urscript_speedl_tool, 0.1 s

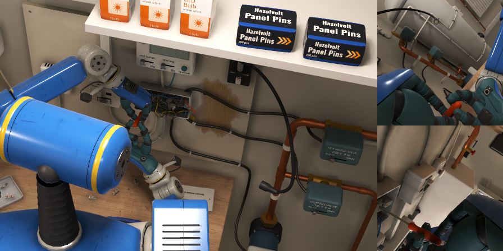R -68 1222 1189, 1 -98 21, -97 4 23, 4, tips 15 33 123, 16 60 125, 6 44 66. L -61 1213 1212, 8 98 16, -97 4 23, 0, tips 16 -36 124, 16 -56 126, 7 -45 63. Camera 1515, 4 71 70, 100 -6 0

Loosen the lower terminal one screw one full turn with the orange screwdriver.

speedl(in_tool([0.002, 0.000, -0.010, 0.00, 0.00, 0.00]), a=5) # right
rq_move(243) # right
set_thumb([0.000, 0.000, 0.000]) # right
set_index([0.000, 0.000, 0.000]) # right
set_middle([0.000, -0.021, 0.034]) # right
speedl(in_tool([0.000, 0.000, 0.000, 0.00, 0.00, 0.00]), a=5) # left
rq_move(255) # left
set_thumb([0.000, 0.000, 0.000]) # left
set_index([0.000, 0.000, 0.000]) # left
set_middle([0.000, 0.000, 0.000]) # left
